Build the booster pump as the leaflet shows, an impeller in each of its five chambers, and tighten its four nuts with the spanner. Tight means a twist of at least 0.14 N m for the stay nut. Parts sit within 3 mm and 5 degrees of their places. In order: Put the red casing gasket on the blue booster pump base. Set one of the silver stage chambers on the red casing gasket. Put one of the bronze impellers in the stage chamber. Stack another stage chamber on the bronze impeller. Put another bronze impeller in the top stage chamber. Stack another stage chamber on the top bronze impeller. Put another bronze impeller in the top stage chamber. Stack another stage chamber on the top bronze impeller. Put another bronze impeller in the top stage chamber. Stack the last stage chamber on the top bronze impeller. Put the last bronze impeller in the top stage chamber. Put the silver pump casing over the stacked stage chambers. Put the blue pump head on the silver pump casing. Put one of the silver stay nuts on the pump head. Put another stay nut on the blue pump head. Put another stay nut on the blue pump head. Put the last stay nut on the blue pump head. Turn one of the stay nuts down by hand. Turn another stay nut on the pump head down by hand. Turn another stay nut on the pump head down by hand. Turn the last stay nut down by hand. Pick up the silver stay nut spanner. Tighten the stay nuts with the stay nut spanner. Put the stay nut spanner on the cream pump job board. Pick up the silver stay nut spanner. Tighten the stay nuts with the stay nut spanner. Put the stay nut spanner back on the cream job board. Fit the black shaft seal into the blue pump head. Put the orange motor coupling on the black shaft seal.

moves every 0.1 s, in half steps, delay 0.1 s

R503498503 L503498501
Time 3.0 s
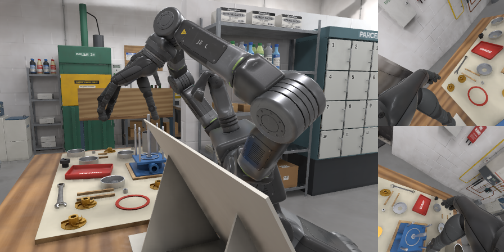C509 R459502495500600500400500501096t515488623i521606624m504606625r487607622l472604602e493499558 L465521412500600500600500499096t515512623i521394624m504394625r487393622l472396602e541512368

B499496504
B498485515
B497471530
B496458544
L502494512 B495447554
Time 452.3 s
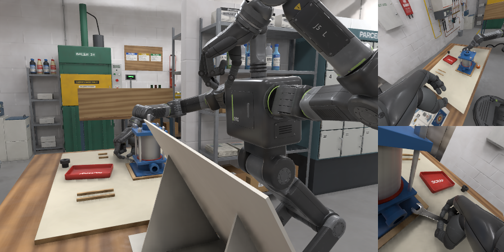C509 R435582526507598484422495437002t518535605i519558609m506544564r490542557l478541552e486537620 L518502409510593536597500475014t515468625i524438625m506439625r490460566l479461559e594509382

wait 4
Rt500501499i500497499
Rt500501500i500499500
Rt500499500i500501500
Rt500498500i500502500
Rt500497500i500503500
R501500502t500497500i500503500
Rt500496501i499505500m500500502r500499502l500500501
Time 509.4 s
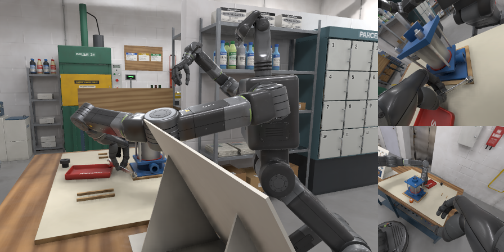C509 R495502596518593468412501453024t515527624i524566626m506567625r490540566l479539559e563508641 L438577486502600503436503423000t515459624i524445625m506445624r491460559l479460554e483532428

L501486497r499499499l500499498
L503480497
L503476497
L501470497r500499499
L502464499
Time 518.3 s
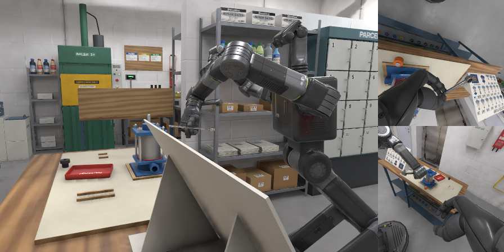C509 R534502621521593470417501444024t515527624i524566626m506567625r490540566l479539559e597508672 L501542489479497402504400502000t514459624i523445625m506445625r490457556l478458551e540483476

L493506498
hold
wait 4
L502496499
hold
hold
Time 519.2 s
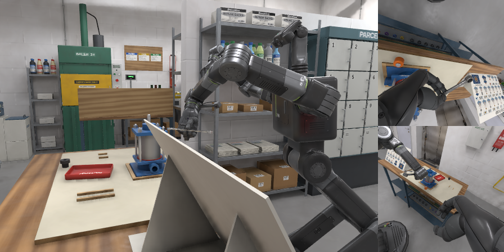C509 R535502622521593470417501444024t515527624i524566626m506567625r490540566l479539559e597508672 L500543489479497402504400502000t514459624i523445625m506445625r490457556l478458551e539485477

hold
L501498497502498499500
L499498498506498498500
L497496497509496495500
L497496497511496494500
L499496496509496495500
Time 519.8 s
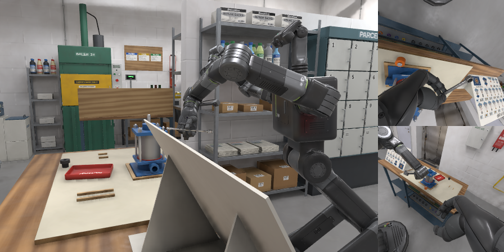C509 R535502622521593470417501444024t515527624i524566626m506567625r490540566l479539559e597508672 L499543489481502402502400498000t514459624i523445625m506445625r490457556l478458551e539485476

L499496498508498497500
hold
hold
hold
L499498498502500499500
L497498497
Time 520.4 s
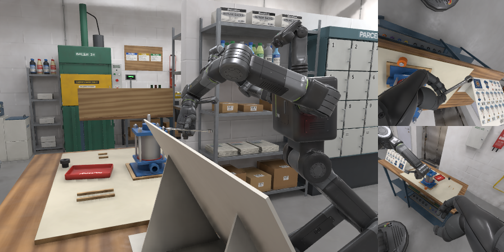C509 R535502622521593470417501444024t515527624i524566626m506567625r490540566l479539559e597508672 L499543489482506402500400494000t514459624i523445625m506445625r490457556l478458551e539485475

L495498498
L497498497
L497498499
L497498499
L497498499
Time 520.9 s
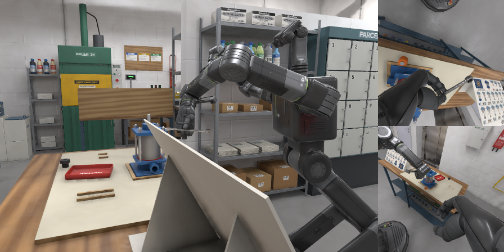C509 R535502622521593470417501444024t515527624i524566626m506567625r490540566l479539559e597508672 L498543489482507402500400493000t514459624i523445625m506445625r490457556l478458551e539486475

L497498499
hold
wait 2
L499498498
L495498498
L493498498
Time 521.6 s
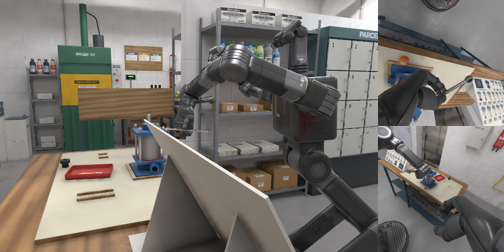C509 R535502622521593470417501444024t515527624i524566626m506567625r490540566l479539559e597508672 L497543489482507402500400493000t514459624i523445625m506445625r490457556l478458551e539486475

L493498498
L495498498
L497498497500502500500
L499498490500514500500e508486487
L500498481500526500500e513478470
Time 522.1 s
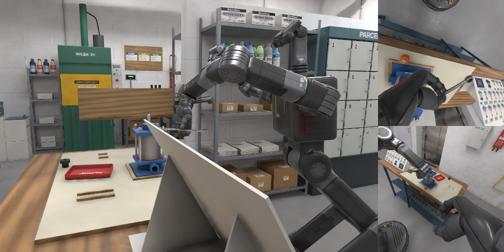C509 R535502622521593470417501444024t515527624i524566626m506567625r490540566l479539559e597508672 L495543489482507402500400493000t514459624i523445625m506445625r490457556l478458551e539487476

L502496476500534500500e516474460
L502496476500534500500
L500498481500522500500
hold
L499498492
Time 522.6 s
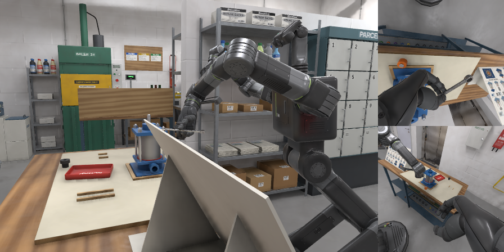C509 R535502622521593469417500444024t515527624i524566626m506567625r490540566l479539559e597508672 L494543486459507409498400493000t514459624i523445625m506445625r490457556l478458551e541482468

hold
hold
L501498497500492500500
L501498502500484500500t502484494
L501498502500486500500
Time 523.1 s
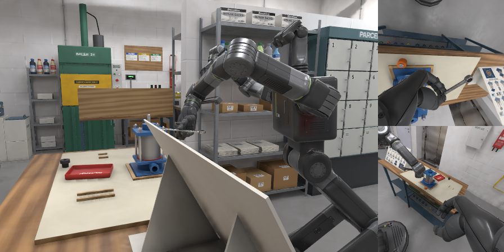C509 R535502622521593470417501444024t515527624i524566626m506567625r490540566l479539559e597508672 L494543486462507408498400493000t514459624i523445625m506445625r490457556l478458551e541482468

L502498499500492500500
hold
hold
L502498493500508500500
L500498487500516500500
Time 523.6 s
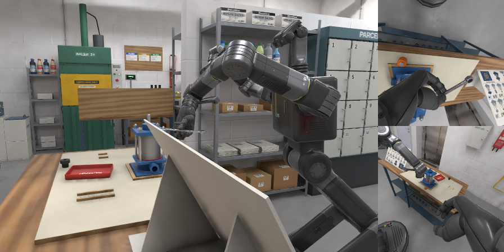C509 R534502622521593470417501444024t515527624i524566626m506567625r490540566l479539559e597508672 L494543487466507406498400493000t514459624i523445625m506445625r490457556l478458551e540483470

L500496483501520502500
L498496482501518502500
L497498484500512500500
L498498488
hold
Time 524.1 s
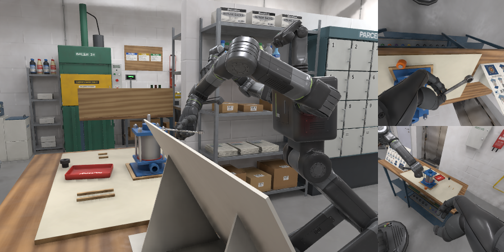C509 R535502622521593470417500444024t515527624i524566626m506567625r490540566l479539559e597508672 L493543485454507412497400493000t514459624i523446625m506445625r490457556l478458551e542481466

hold
L497498486500512500500
L495498479500522500500
L493498473501528502500
L491498475501528502500e517488464
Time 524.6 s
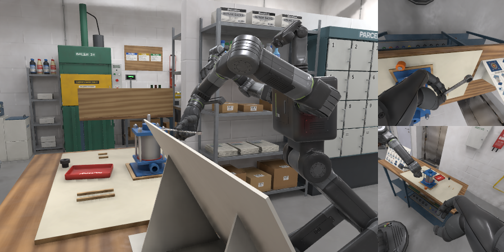C509 R535502622521593469417500444024t515527624i524566626m506567625r490540566l479539559e597508672 L493543484446507416497400494000t514459624i523446625m506445625r490457556l478458551e543481463

L493498481500518500500e514488474
L495498487500508500500
hold
L497498492
hold
L496498489500506500500
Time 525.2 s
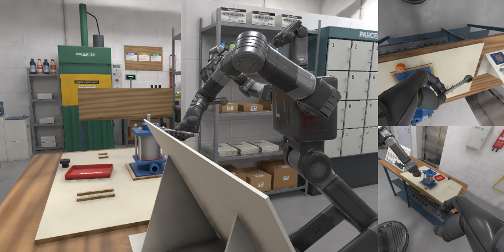C509 R535502622521593470417500444024t515527624i524566626m506567625r490540566l479539559e597508672 L492543482437507423496400494000t514459624i523446625m506445625r490457556l478458551e546479458

L491498482500516500500
L488498477500524500500
L487498475500528500500
L488498479500522500500e514508461
hold
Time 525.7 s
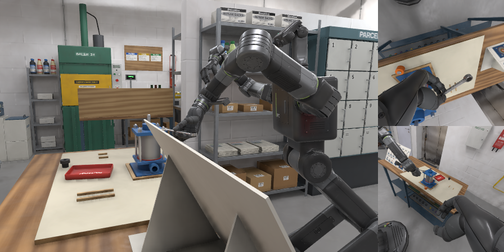C509 R535502622521593469417500444024t515527624i524566626m506567625r490540566l479539559e597508672 L490543480427508432495400494000t514459624i523446625m506445624r490457556l478458551e548478452

L496500495500504500500t503485494i499506498m500505498
hold
hold
Lm500506497
Li498508497
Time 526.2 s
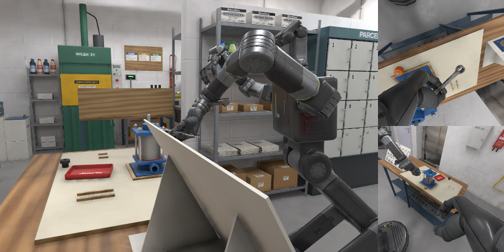C509 R534502622521593470417501444024t515527624i524566626m506567625r490540566l479539559e597508672 L489543479423507436495400495000t515454623i523448625m506448624r490457556l478458551e549480449

hold
Lt502488495i499506498m499505498r500500501
Lt501498498i500500499m499499500r500501504l501501503
L504494499t501509501i501493501m500493502r500502508l501502507
L504492499t500513501i501491501m500491502r500502505l500501505
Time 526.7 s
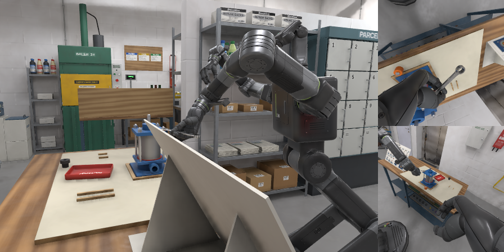C509 R535502622521593470417501444024t515527624i524566626m506567625r490540566l479539559e597508672 L489543479423507436495400495000t515455623i523447625m506448624r490458557l478459552e549480449

L504492499501496502500i501491501l500501503
L504496501500494500500i500495500r500500502l500500502
L505498502500490500500t500502501m500499500
L506498504500488500500r500500502l500500502
L506498506500486500500i499501500r500500502
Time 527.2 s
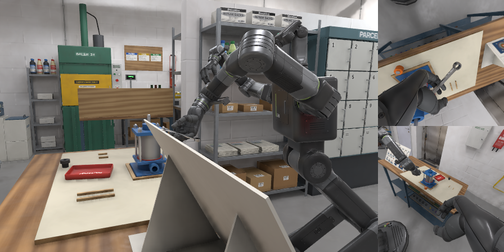C509 R535502622521593470417501444024t515527624i524566626m506567625r490540566l479539559e597508672 L489542479426507433495400495015t515468624i524436626m506439626r490459564l479460558e549479450

L507500508500484500500i499502500
L507500508500482500500i500503500
L507502508500482500500
L507502508500482500500i500503499
L508502510501482502500i500503499
